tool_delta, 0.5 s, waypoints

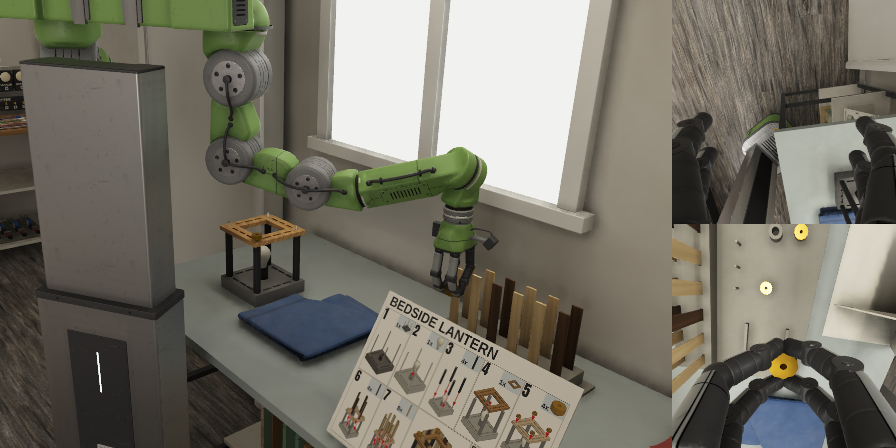R 262 583 1245, 1 100 0, -64 0 -77, 0, tips 19 -6 146, 18 6 146, -18 5 146, -18 -7 146. L -667 485 1902, 0 100 0, 85 0 52, 126, tips 18 74 147, 18 -74 147, -18 -74 147, -18 74 147. Base. Camera 826, 1 34 94, 100 -4 0

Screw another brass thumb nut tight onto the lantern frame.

R380412499500499444500t500510496i500486494m500487494r500514494 L500500500 B500500500
